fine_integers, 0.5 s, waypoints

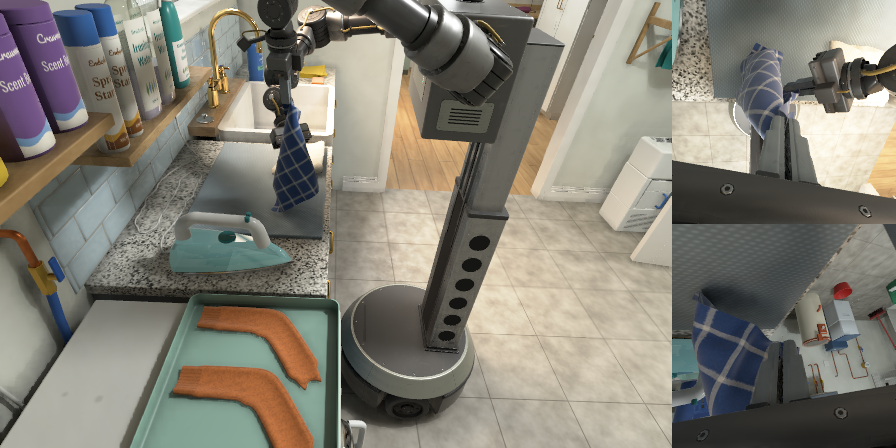R 435 38 119, -40 62 -67, -84 -55 -1, 2. L 462 97 341, -3 -17 -98, -8 -98 17, 2. Base. Camera 300 1041 681, 2 -80 -61, -100 -6 5
43484,3792,11947,-22532,12114,10003,197,46241,9738,34090,29661,-1174,-286,243,0,0,0

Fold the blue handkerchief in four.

49441,1778,17029,-22360,14229,7407,41,51140,12261,33059,27882,-12220,1868,0,0,-1,4
